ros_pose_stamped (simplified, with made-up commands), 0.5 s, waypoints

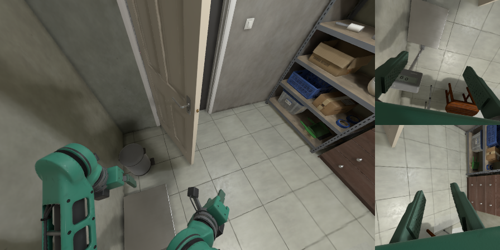R 305 -144 1094, 39 -56 -73, 18 -73 66, 45. L 436 188 1105, 0 0 -100, 0 -100 0, 104. Base. Camera 269 -23 1624, 56 -18 -81, -31 -95 0
right_pose: {position: {x: 0.3045, y: -0.1439, z: 1.0944}, orientation: {x: 0.917, y: 0.156, z: 0.157, w: 0.332}}
right_gripper: {position: 0.0455}
left_pose: {position: {x: 0.4364, y: 0.1884, z: 1.1046}, orientation: {x: 1.000, y: 0.000, z: 0.000, w: 0.000}}
left_gripper: {position: 0.1040}
base: {forward: 0.0000, left: 0.0000, turn_left: 0.000}

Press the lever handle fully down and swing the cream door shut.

right_pose: {position: {x: 0.3057, y: -0.1439, z: 1.0946}, orientation: {x: 0.917, y: 0.156, z: 0.157, w: 0.332}}
left_pose: {position: {x: 0.4375, y: 0.1885, z: 1.1050}, orientation: {x: 1.000, y: 0.000, z: 0.000, w: 0.000}}
base: {forward: 0.1263, left: -0.0122, turn_left: 0.037}
